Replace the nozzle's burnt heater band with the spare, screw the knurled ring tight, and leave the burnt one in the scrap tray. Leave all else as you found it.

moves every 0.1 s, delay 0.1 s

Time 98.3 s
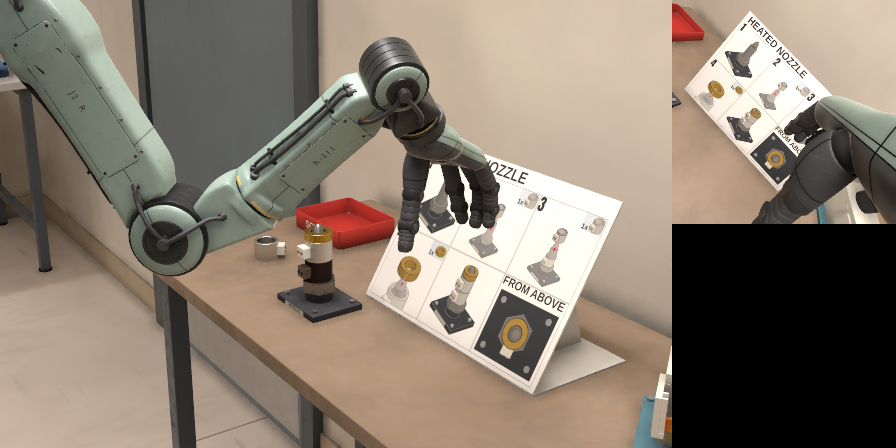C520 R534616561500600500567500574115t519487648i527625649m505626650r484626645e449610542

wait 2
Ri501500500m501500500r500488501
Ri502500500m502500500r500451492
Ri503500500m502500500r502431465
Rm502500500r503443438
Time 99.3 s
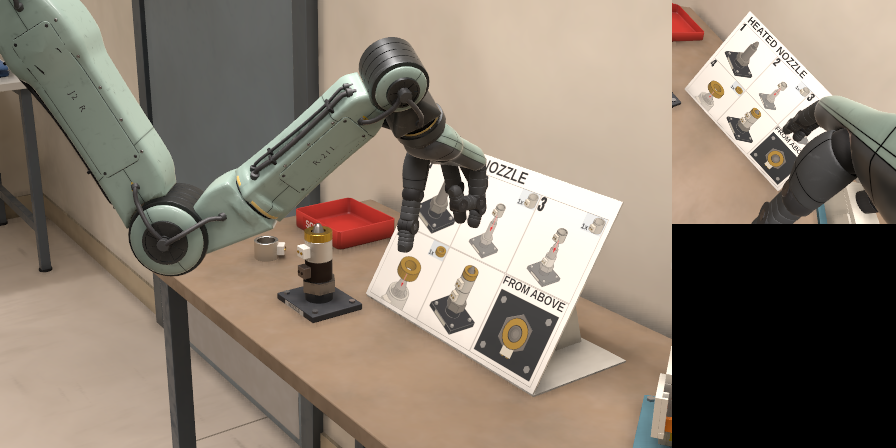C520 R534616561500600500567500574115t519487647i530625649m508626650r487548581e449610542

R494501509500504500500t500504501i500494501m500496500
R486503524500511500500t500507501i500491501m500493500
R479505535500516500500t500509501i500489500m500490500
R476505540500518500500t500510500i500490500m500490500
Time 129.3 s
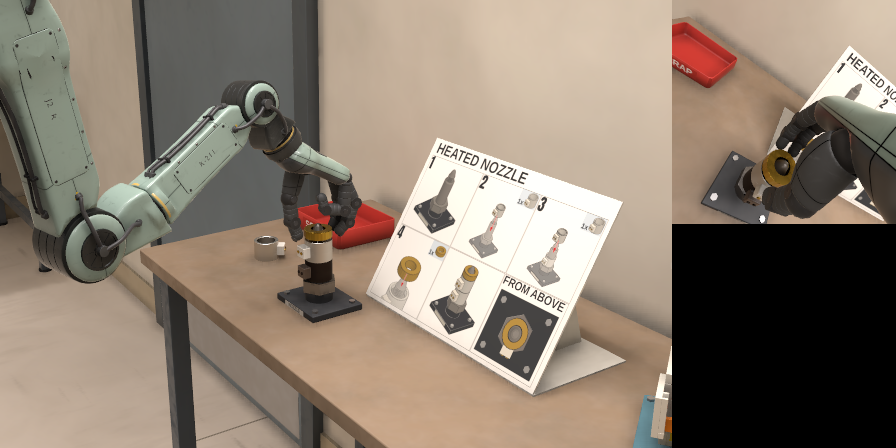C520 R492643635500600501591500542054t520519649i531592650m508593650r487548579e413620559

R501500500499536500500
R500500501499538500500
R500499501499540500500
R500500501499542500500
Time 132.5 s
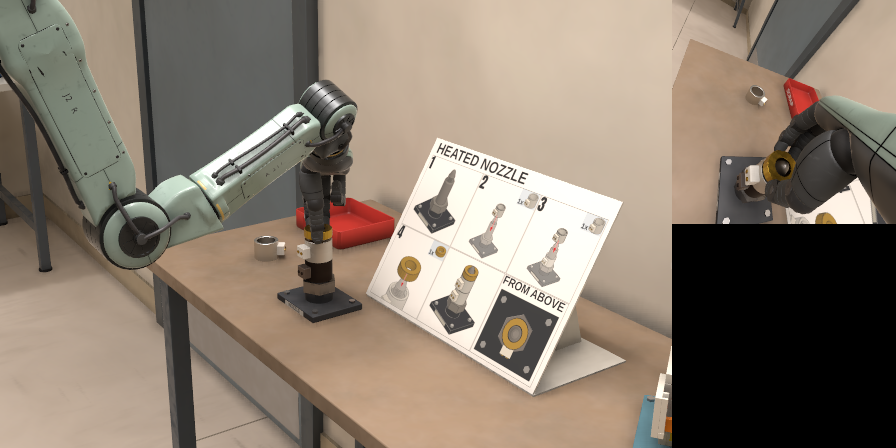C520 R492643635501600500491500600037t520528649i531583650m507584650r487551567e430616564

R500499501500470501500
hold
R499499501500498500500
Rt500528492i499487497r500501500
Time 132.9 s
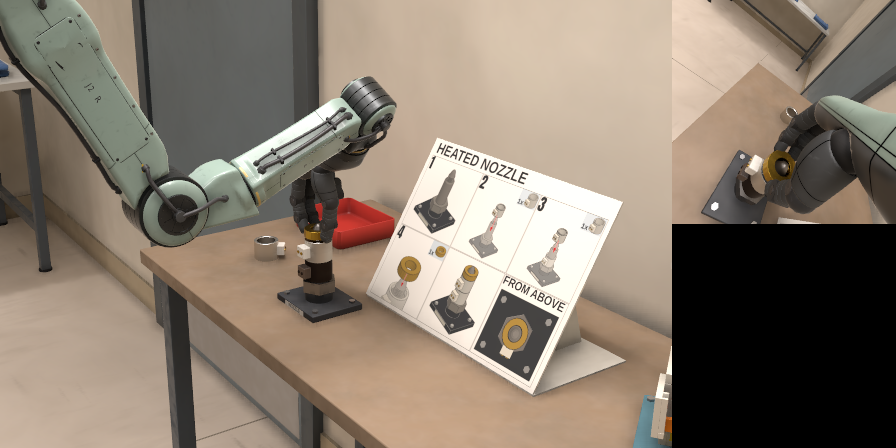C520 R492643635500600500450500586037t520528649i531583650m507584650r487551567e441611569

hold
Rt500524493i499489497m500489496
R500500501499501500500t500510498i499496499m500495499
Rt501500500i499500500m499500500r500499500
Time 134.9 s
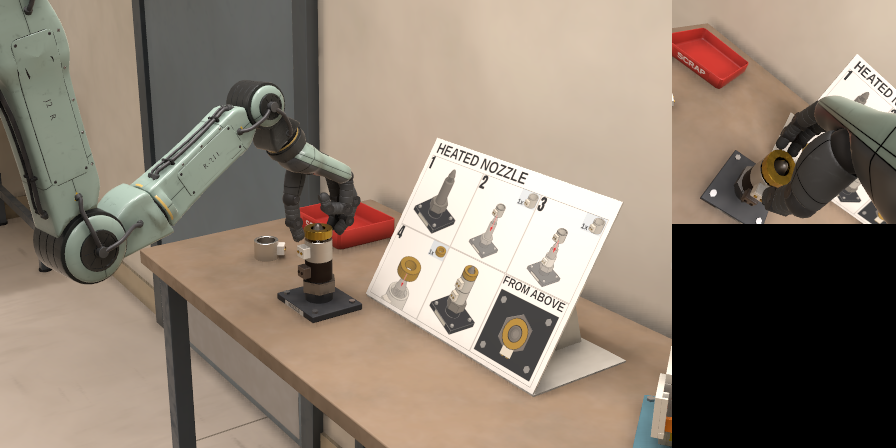C520 R492643635500600501582500557055t520519649i531593650m508593650r487548580e413620559

R500500500499535499500
R500500500499536500500
R500500501499538500500
R500501501499540500500
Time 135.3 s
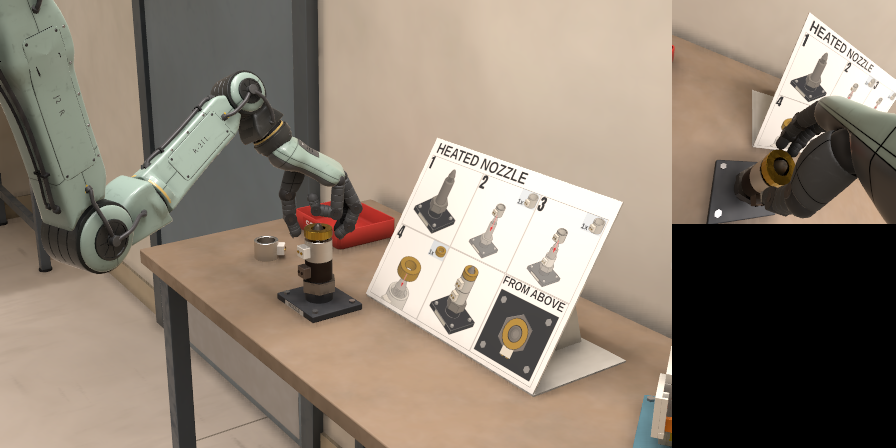C520 R492643635500600501600500500055t520519649i531593650m508593650r487548580e415618565

R500500501499542501500
R499499500499532501500
R500499500499515500500
hold
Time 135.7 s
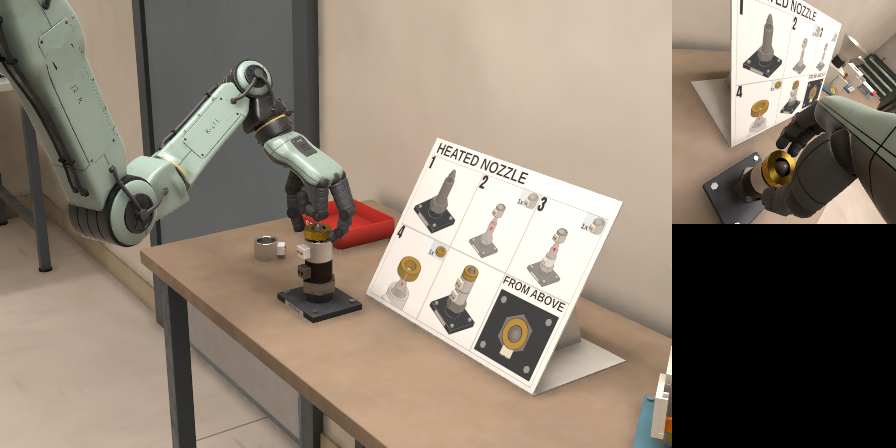C520 R492643635500600501584500445055t520519649i531593650m508593650r487548580e421614578

hold
Rt500501500m500499500
Rt500504500i500496500m500496500
R500501500500498500500t500508500i500493500m500492500
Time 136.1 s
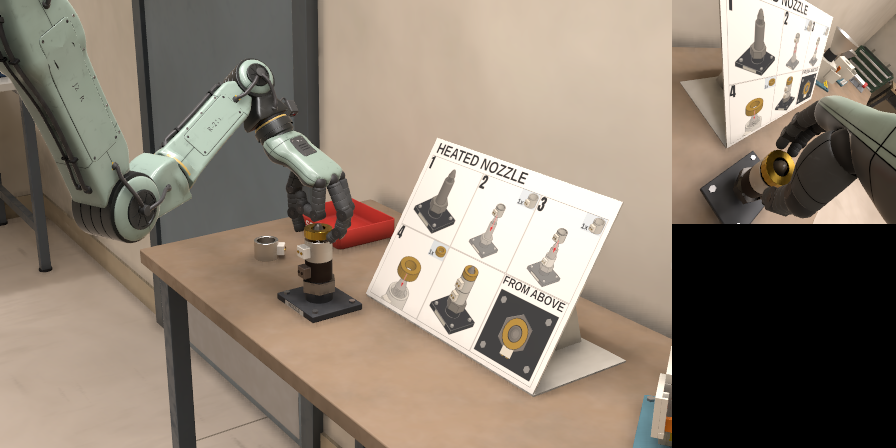C520 R492643635500600500582500443055t520519649i531593650m508593650r487548580e422614579

R500500500500497500500t500510500i500490500m500490500
R499500500500495500500t500505500i500495500m500495500
R499500500500488500500t500500499i500499500m500499500
R499500500500481500500t500510498i499495499m500494498r500500498
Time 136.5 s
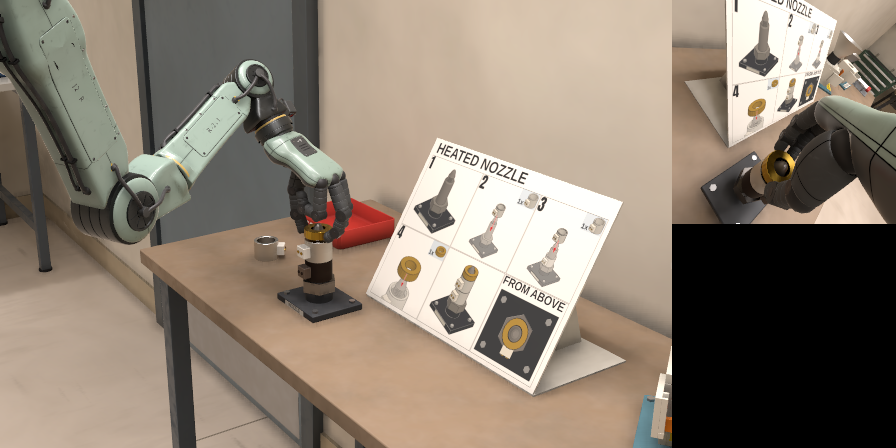C520 R492643635500600500584500445041t520526649i531586650m508586651r487548580e421614578

R499500500500471501500t501522495i499489497m500489496r500500496
R500500500500462500500t502528492i498485496m499485494
R500500500501460500500r500500496
R499499500501461500500t503528492i498484496m500485495r500500497
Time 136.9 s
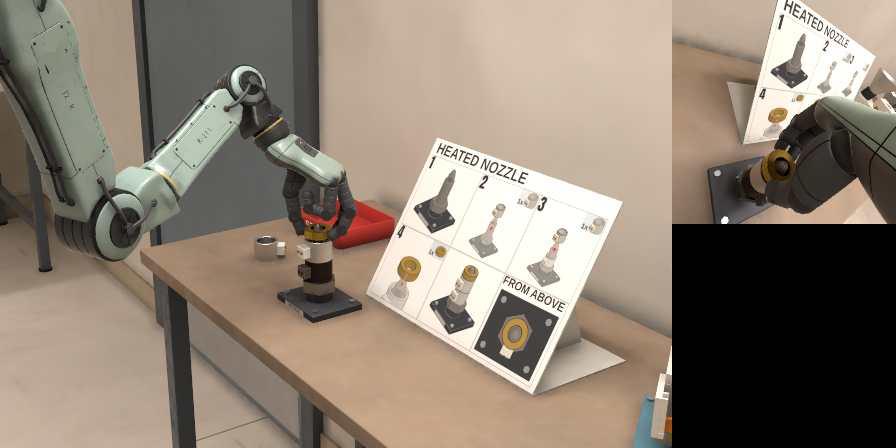C520 R492643635500600499599500487038t519528648i531585650m508585650r487548576e417618569

R500499500501463500500r500500497
R500499500501465500500r500501497
R499499501501467499500
R499499501501467499500r500501497
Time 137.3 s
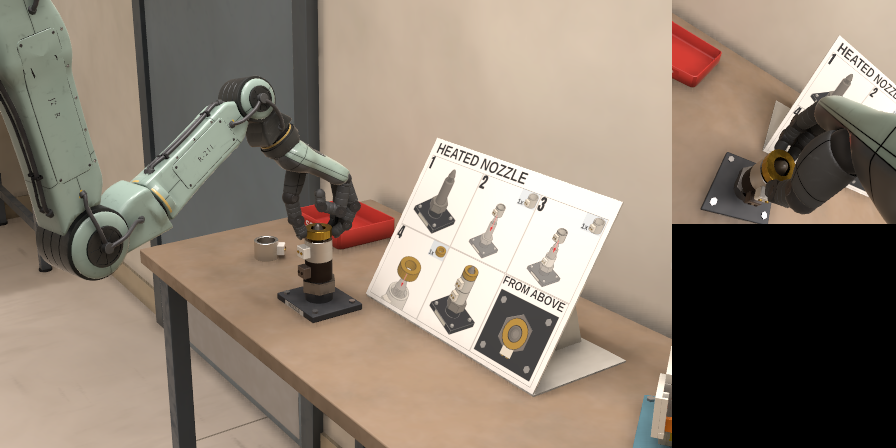C520 R492643635499600499591501542037t520528648i531585650m508584650r487549572e414620560

R499499500501467500500
R499499500500467501500r500501497
R499499501500466500500
R499499500501465500500
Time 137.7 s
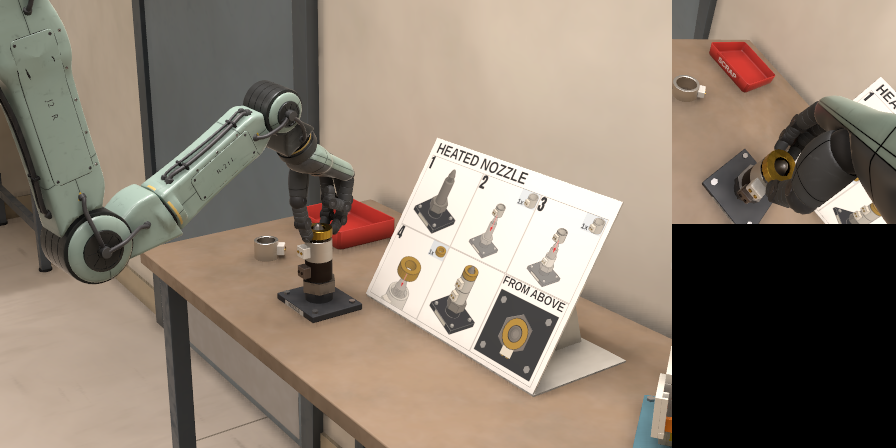C520 R492643635500600499558500581037t519528648i531585650m508585650r487550569e416619558

R499499500501464501500r499501499
R499499501500462501500
R499499500500461500500
R499499500500458500500
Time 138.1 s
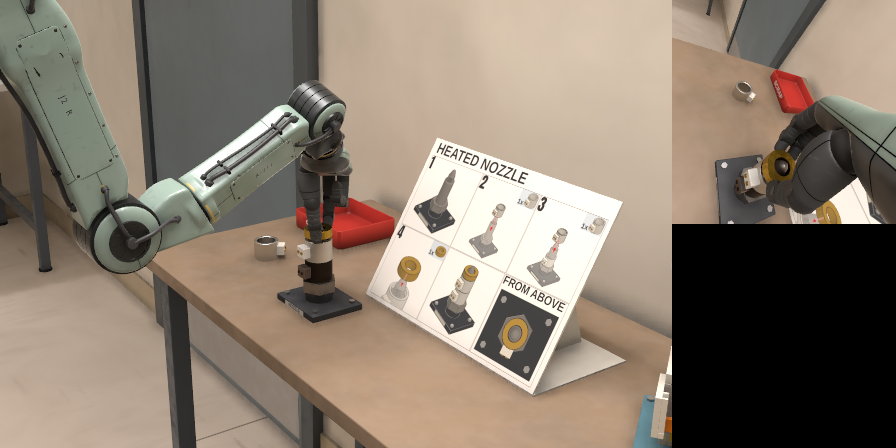C520 R492643635500600500506500600037t518528648i531585650m508584650r486551567e427617562

R499499500500456501500
R499499500500470501500
hold
R498499500500499500500
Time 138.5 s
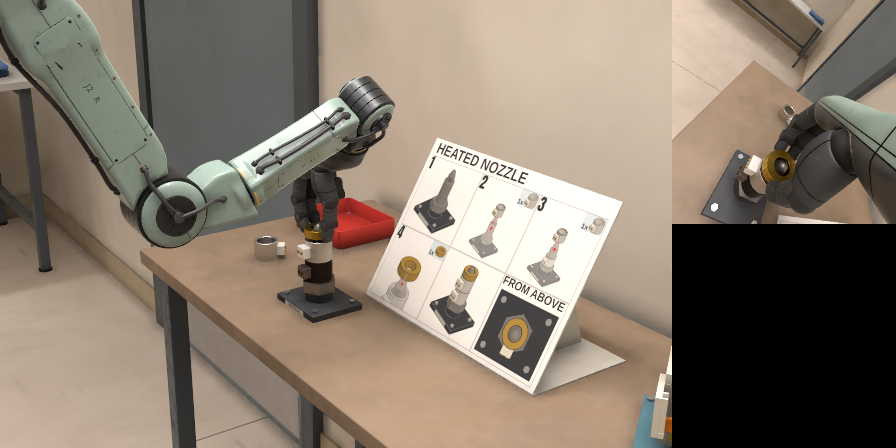C520 R492643635500600500451500587037t519528648i531585650m508584650r486551567e441611569

hold
Rt504524494i499487497m500488496
Rt502510498i499495499m500495499
Rt501500500i500501500m500501500
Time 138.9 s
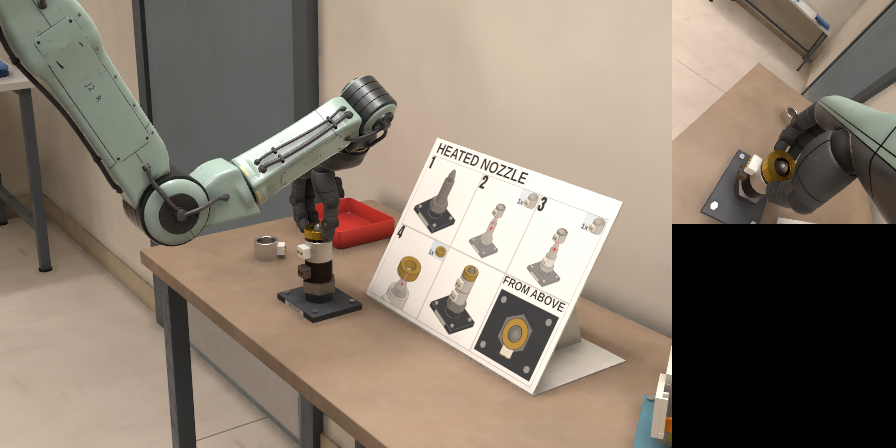C520 R492643635500600500449500586037t518528648i531584650m508584650r486551567e441610570

R499499500500503500500t500499500
R499499499500505500500i500501500m500501500
R499500499500511500500t501500500i500501500m500501500
R500500500500518500500t501499500i500503500m500502500
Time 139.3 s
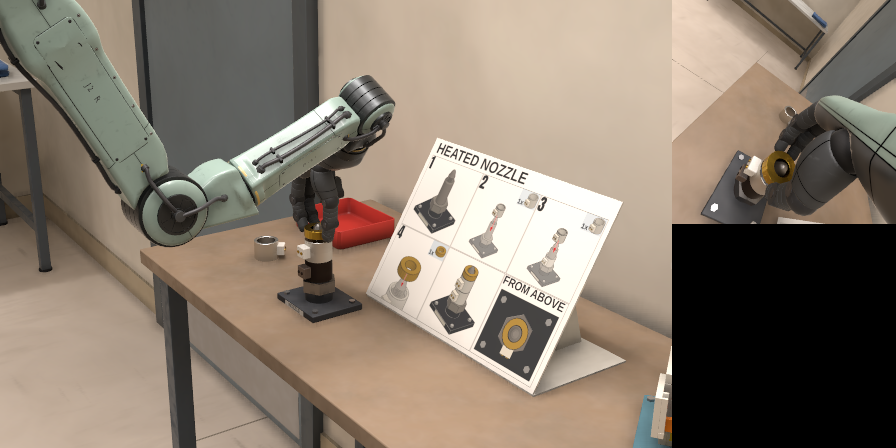C520 R492643635500600500452500588042t518525649i531586650m508586650r486551567e440611569

R500500500500529500500t501495500i500506500m500506500r500499502
R500500500500539500500t502493500i500506500r500499506
R499500500500541499500r500499507
R499499500500540499500t501498500r501499507
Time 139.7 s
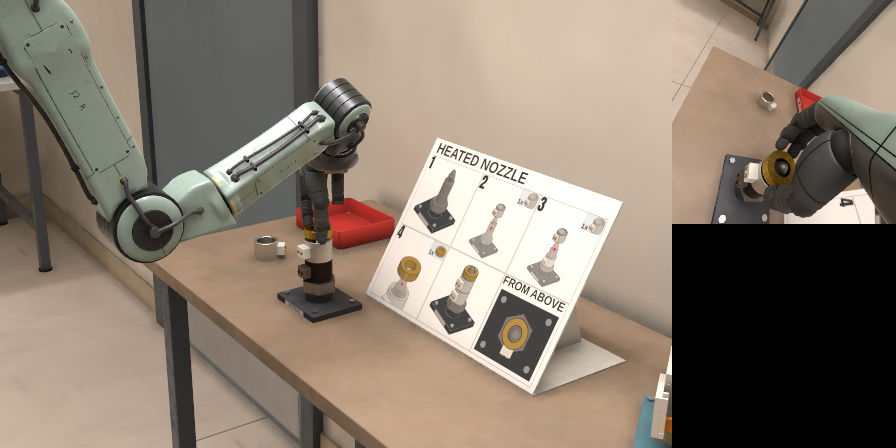C520 R492643635499600500492500600052t519520649i531591650m508591650r486550570e431615564

R500499500500539499500t500501500r501499506
R501500500500537499500r501499505
R500500500500535499500r500499503
R500499500500535499500
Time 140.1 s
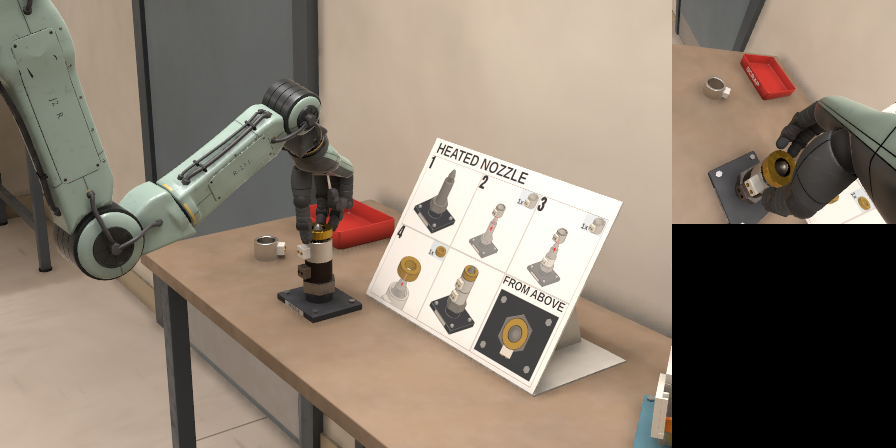C520 R492643635499600500549501587054t520519649i531593650m508592650r487549578e418619559

R500499500500535499500
R500499500500535499500
R500500501500534499500
R501500501499534499500
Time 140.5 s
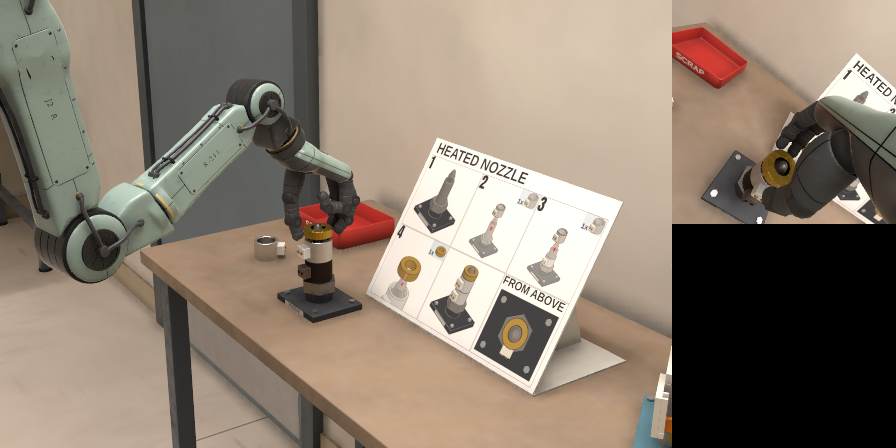C520 R492643635499600500587501550054t520519649i531593650m508592650r487548580e414620559

R501499500499535500500
R500499500499538500500
R500499501499540500500
R500499501499542500500
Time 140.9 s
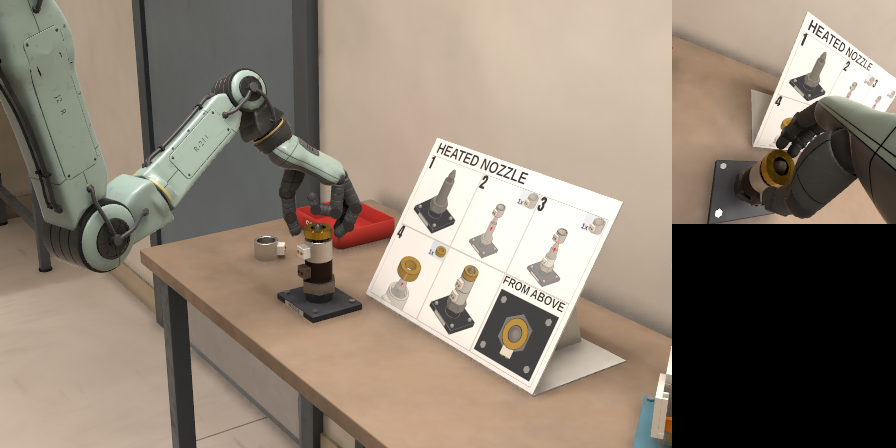C520 R492643635499600501600501497054t520519649i531593650m508592650r487548580e416618566

R501499500499542500500
R501499500499529500500
R500499501499511500500
hold
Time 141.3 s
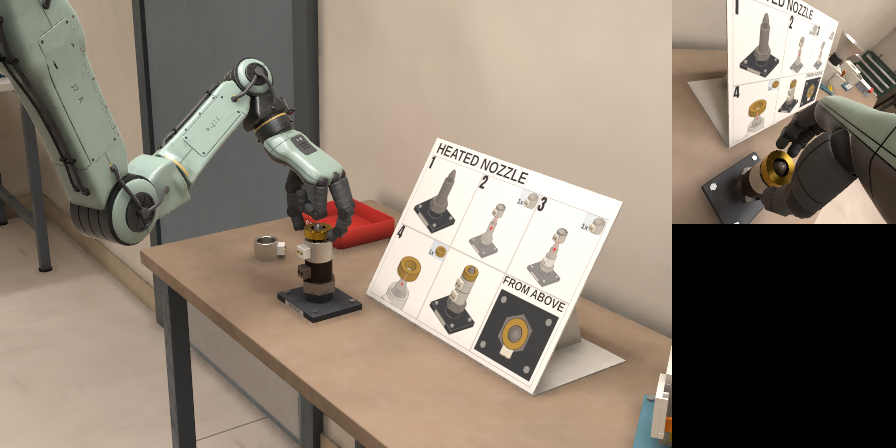C520 R492642635500600501583500444054t520519649i531593650m508592650r487548580e422614579

hold
Rt500501500i500499500m500498500
R501500500500499500500t500505500i500495500m500495500
R501500500500497500500t500508500i500492500m500492500
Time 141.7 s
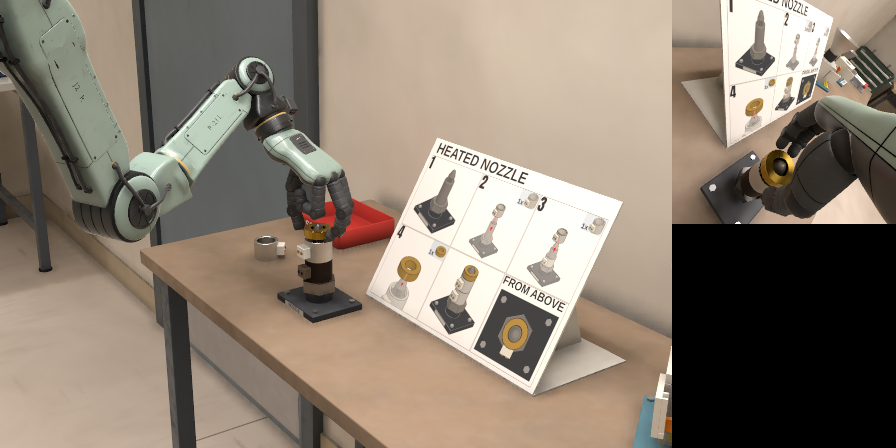C520 R492642635500600500582500443054t520519649i531593650m508592650r487548580e422614580

R500500500500494500500t500510500i500490500
R499500499500489500500t500504500i500495500m500494500
R499500499500481500500t499500500i500499500m500499500
R500500500500470500500t499510498i499495499m500494498r500500499
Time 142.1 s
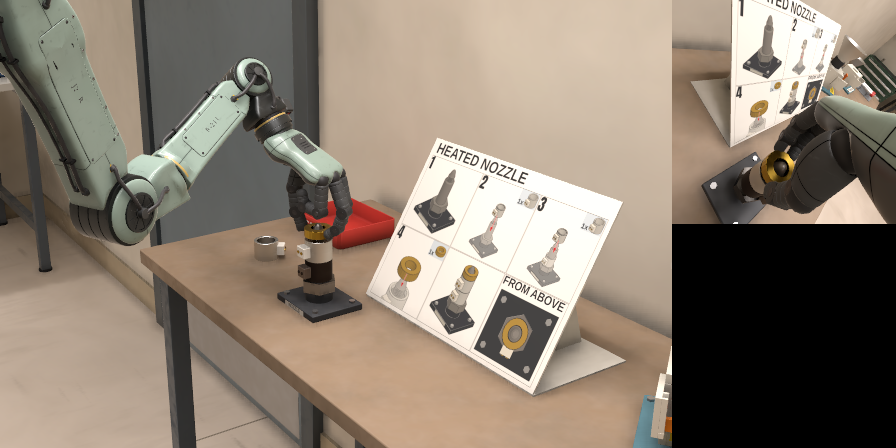C520 R492642635500600500587500452041t521525649i531585650m508585651r487548580e421615577

R500500500500462500500t500522495i498489498m500489496r500500496
R500500499501460500500t502530491i498485496m500486494
R500500499501461500500t502529492m500486495r500500496
R500499500501463499500t502530492i498484496m500484495r500500497
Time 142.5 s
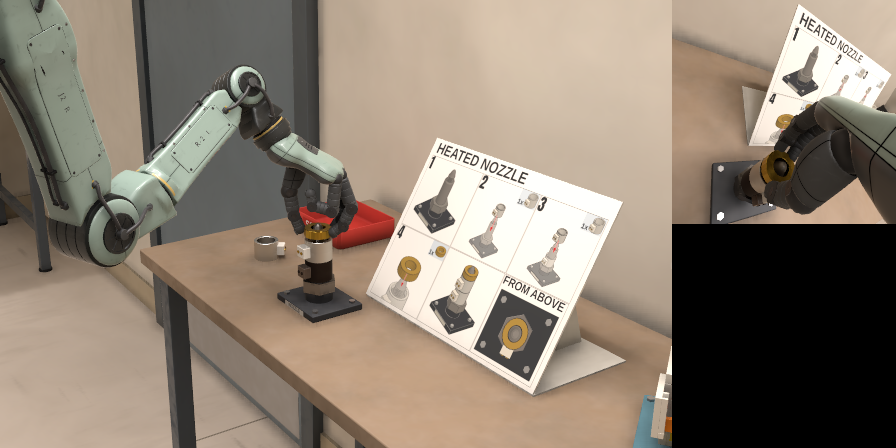C520 R492642635499600499600501495038t520527649i531584650m508584650r487548577e416618566

R500499500501464499500r500500497
R500498500501465500500m499485495r500501497
R500497500501466500500
R500497500501466500500t503529492i498485496r500501497
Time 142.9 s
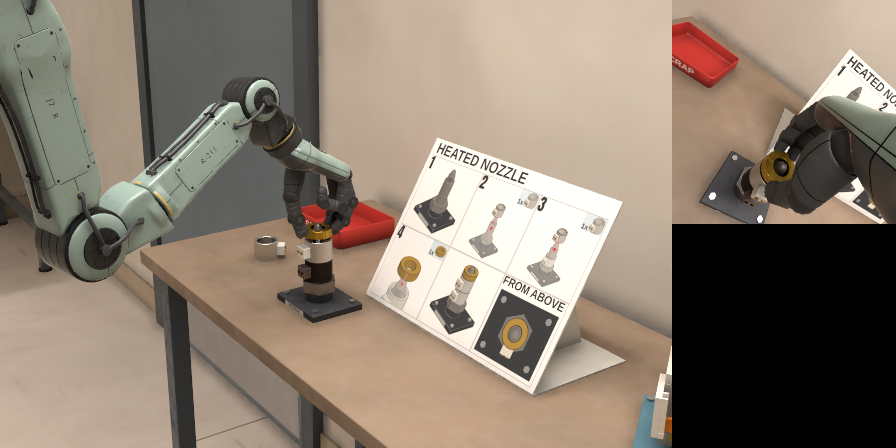C520 R492642635500600499587500549038t519527649i531584650m508584650r487549573e414620559

R500498500501476500500
Rt503528492m500486495r500501497
hold
R500499500500500500500t502524494i499488497m500488496r500501498
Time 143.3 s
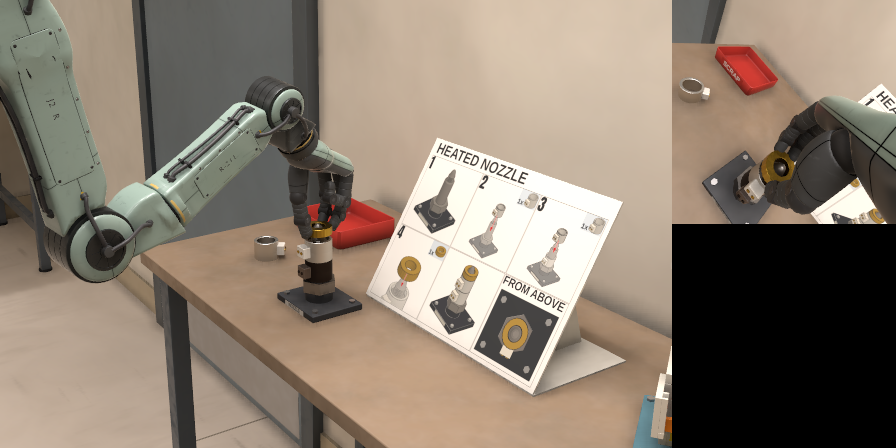C520 R492642635500600500560500580038t520527649i531584650m507583650r487550569e416619559

Rt501520496i499489498m500490497r500502499
hold
R501489499500504501500
R502475497500510500500i499490498
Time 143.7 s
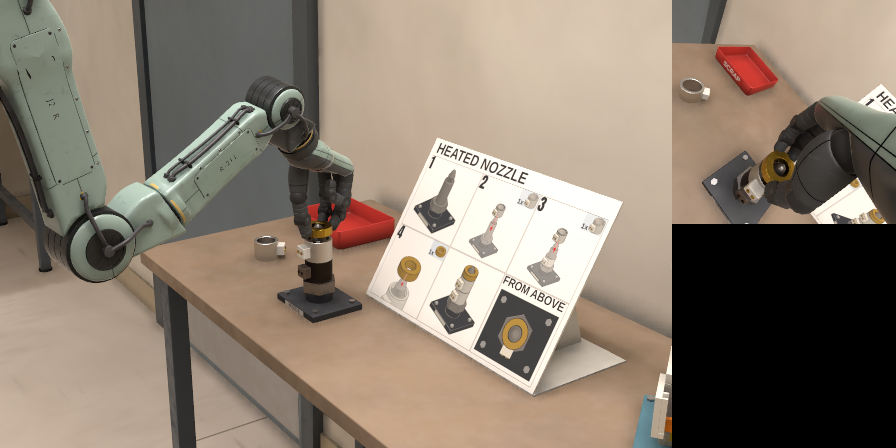C520 R492641635500600500560500580038t520526649i531584650m508584650r487552567e417619559

R508476487500514500500t502522494i499489497
R516488475500517500500t502523494i498488497m500490497
R520504471500518500500t503524493i498487496m500489496
R518517472499517500500
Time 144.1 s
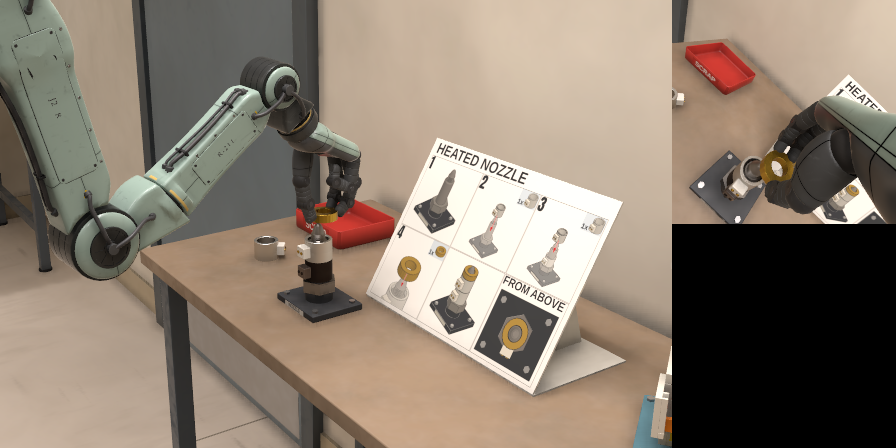C520 R495633631500600500572500569037t519527649i532584650m508582650r487552567e418619559

R516526476499517500500i498486496
R513532480500518500500t502527493i498485496m500488496
R511535482500518499500t502529492i498484496
R510536484499517499500m500487496
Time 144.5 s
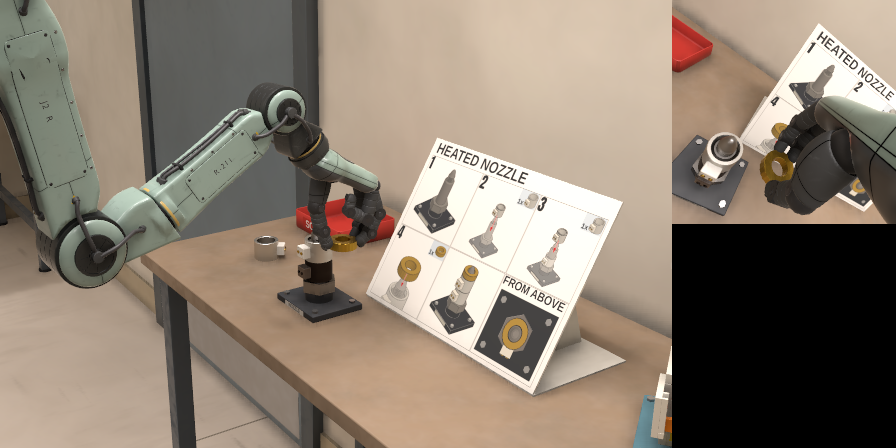C520 R503644618499600501590500544036t520527648i531584650m508582650r487552567e414620555

R509536485499517500500t503528492m500488496
R508537487500518500500
R507537490500517499500
R505536492499516499500
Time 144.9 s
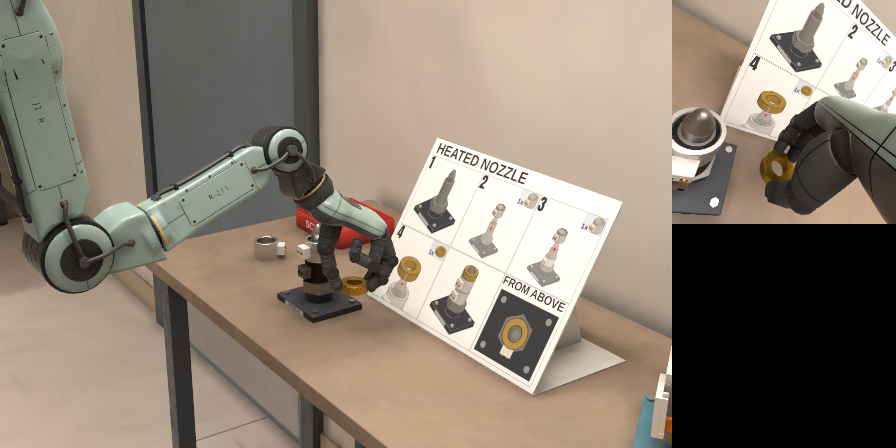C520 R507660611499600501598501519036t520527648i532584650m508582650r487552567e410621553

R503531495499512499500t503527493i497485496
R501523498500507499500
R500513500
hold
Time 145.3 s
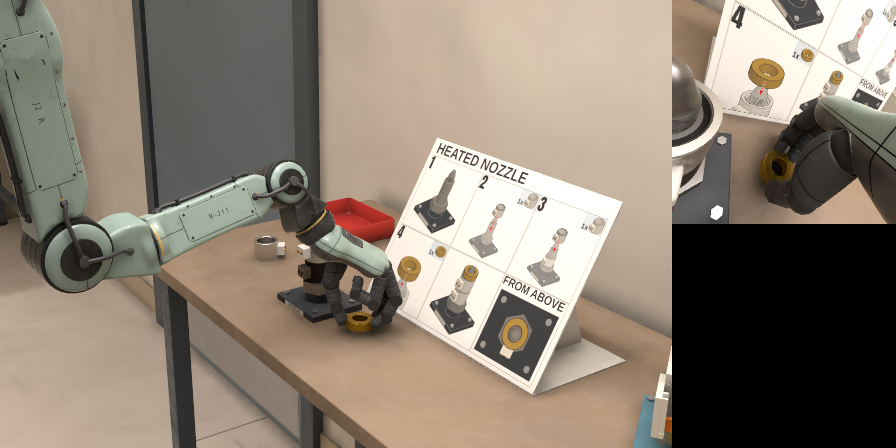C520 R509673609500600500600500500036t520527648i531584650m508582650r487552567e410621553

R499501500
hold
Rt502524494i499487497m500490497
Rt501511498i499494499m500495499
Rt500499500i499500500m500500501
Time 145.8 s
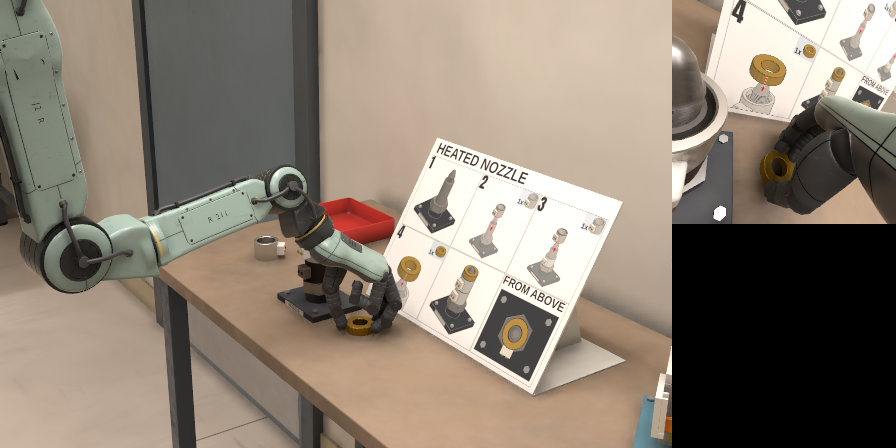C520 R509674609500600500600500500036t520527648i531584650m508582650r487552567e410621553

Ri500501500m500501500
R499501500500499501500
R500500500t500500499i500501500m500501499
R500498500500499500500t500498500i500501500m500502500
R499489500502501500500t500495500i499505500m500507500r500499502
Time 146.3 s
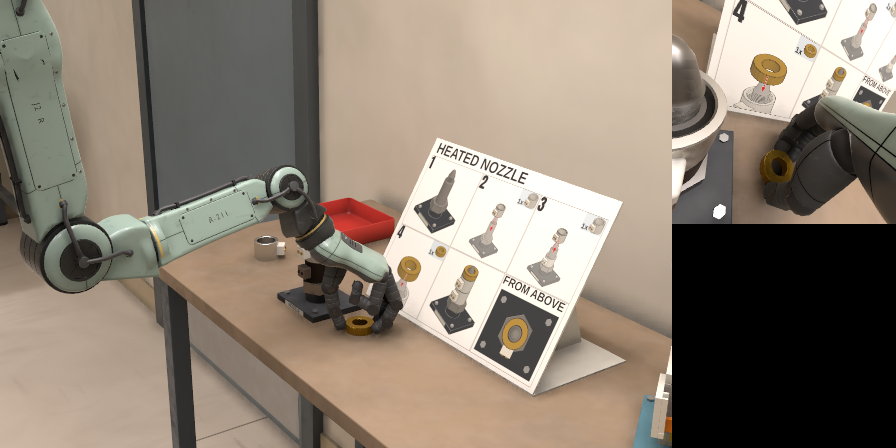C520 R509674609500600500600500501041t520525648i531586650m508584650r487552567e410621553

R499477500504505500500t500492500i500509500m500510500r500497506
R497470502507508499500t499492500i500510500m500510500r500497508
R493469504510511499500i500505500r500498508
R490470506511512499500r500499506
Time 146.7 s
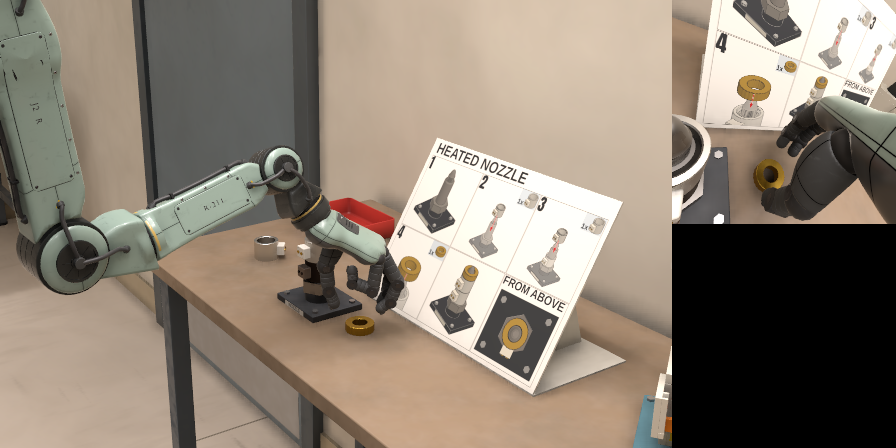C520 R508665610501600507600499494058t520518648i531595650m508594650r487549573e409621552

R489470508512512499500
R488472509512512498500r500500502
R487473510511512498500
R485475512511512497500
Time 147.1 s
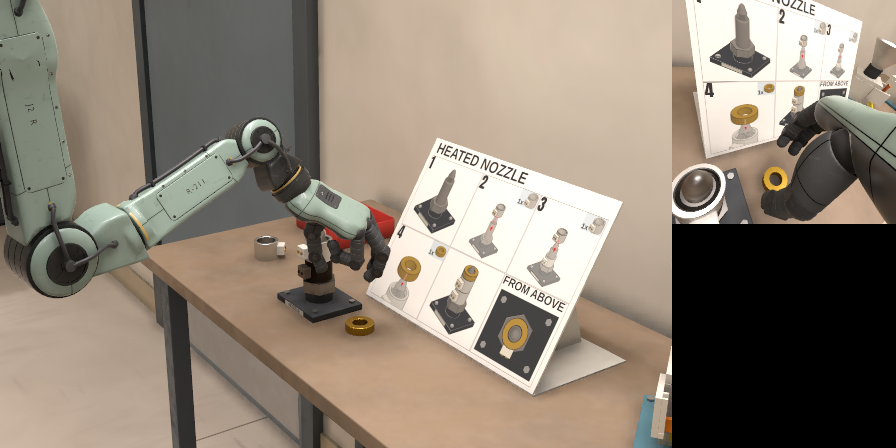C520 R504652614507597524597499476062t519515648i531596650m508596650r487548579e406621550

R483476514511512496500
R481480515510512496500
R479484517510512496500
R478493521510512495500
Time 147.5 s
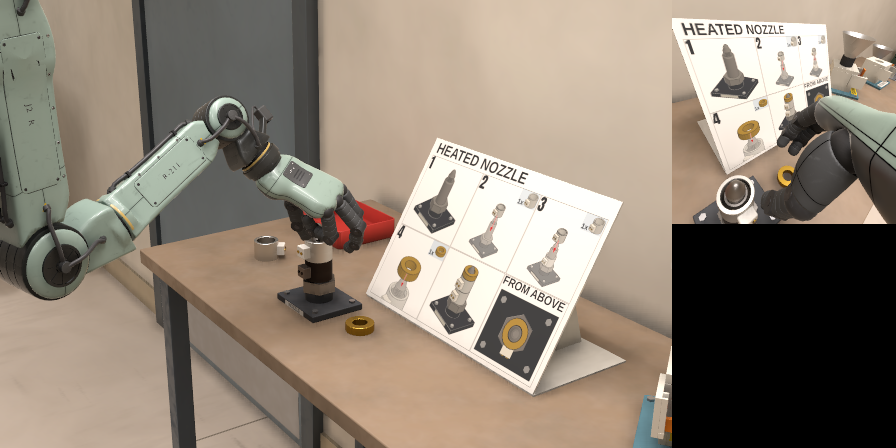C520 R496640621520590539589499455062t519515648i531596650m508596650r487549579e403621548

R480504523510512495500
R488515521509511495500
R497524517508509495500
R503526513506506496500
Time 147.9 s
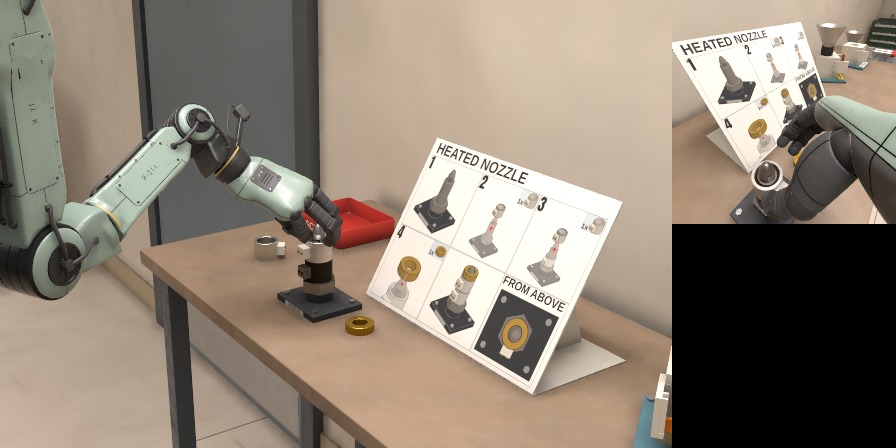C520 R489643630535581546580500440062t519515648i531596650m508596650r487549579e402621547

R505522508
R504513504
hold
R500500500
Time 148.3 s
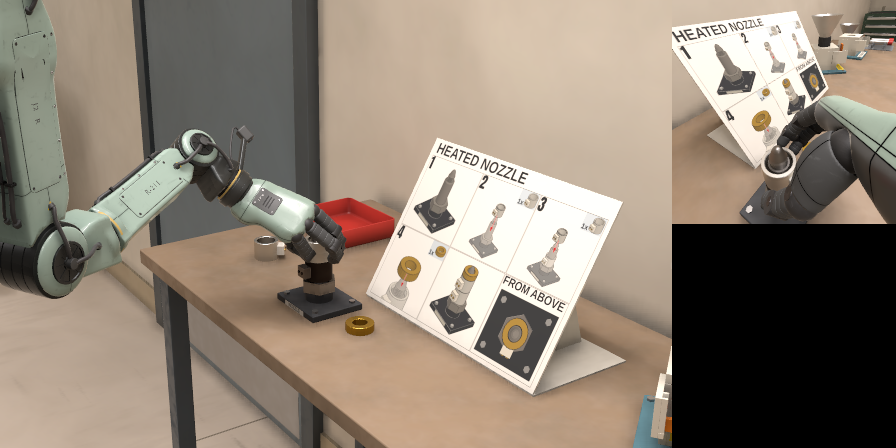C520 R491651634539579548578500437062t519515648i531596650m508596650r487549579e402621548

hold
Rt500501500i500499500m501499500
Rt500505500i500496500m501496500
Rt500508500i500492500m500492500
Rt500510500i500490500m500490500
Rt500511500i500489500m500489500
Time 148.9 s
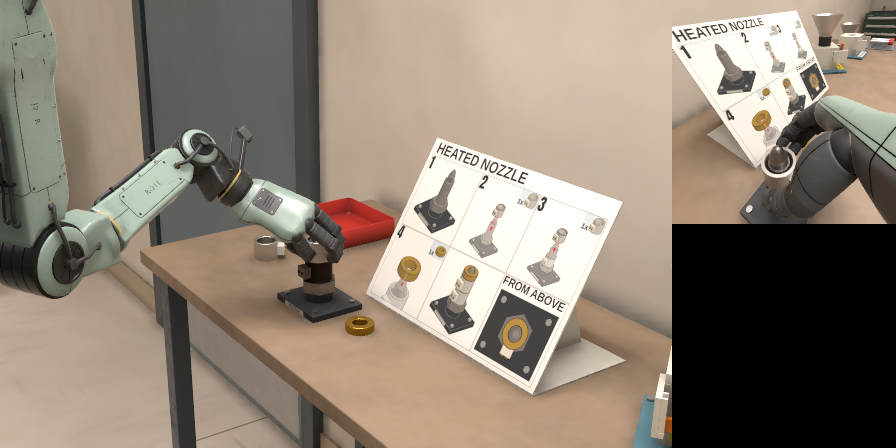C520 R491651634539579548578500437054t519519648i531592650m508592650r487549579e402621548

Rt500509500i500494500m500495500
Rt501504499i500497499m500497499
Rt501515497i499492498m499493497r500500497
Rt502525493i498487496m499487495r500500496
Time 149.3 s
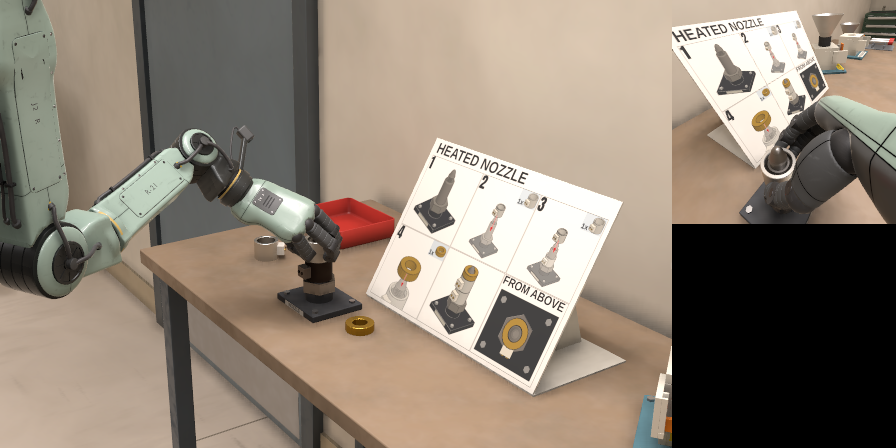C520 R491651634539579548578500437041t519525649i531586651m508586651r487549579e402621548

R500488501t502526493i498486496
R500472500t502528492i498484496m500485495r500500497
R502462496500502500500r500500497
R507462490500504500500r500500497
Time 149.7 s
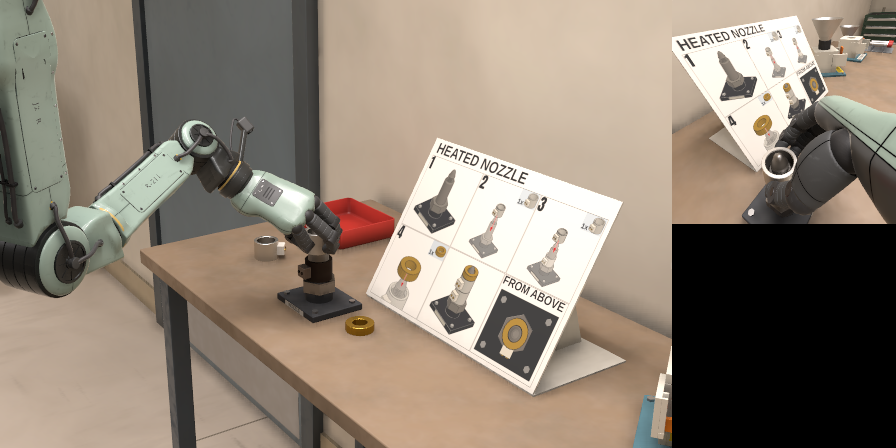C520 R491645634539579548578500437039t519527648i530585650m508585650r487549575e403621549

R515479480500507500500r500501497
R523503470500510500500t503528492r500501497
R526518465500512500500
R526523464500512500500r500501497
